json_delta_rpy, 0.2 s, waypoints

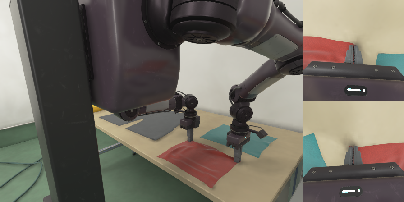R 510 -99 13, 0 0 -100, -100 0 0, 2. L 524 162 13, 0 0 -100, 100 0 0, 2. Base. Camera -191 -405 455, 61 75 -24, 77 -64 -5

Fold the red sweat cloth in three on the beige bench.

{"right": {"position": {"x": 1.9, "y": 0.1, "z": -2.0}, "rotation": {"roll": 0.0, "pitch": 0.0, "yaw": 0.2}, "grip": 0.01}, "left": {"position": {"x": -1.1, "y": -0.2, "z": -4.0}, "rotation": {"roll": 0.0, "pitch": 0.2, "yaw": 0.1}, "grip": 0.04}, "base": {"forward": 0.0, "left": -0.2, "turn_left": 0.0}}
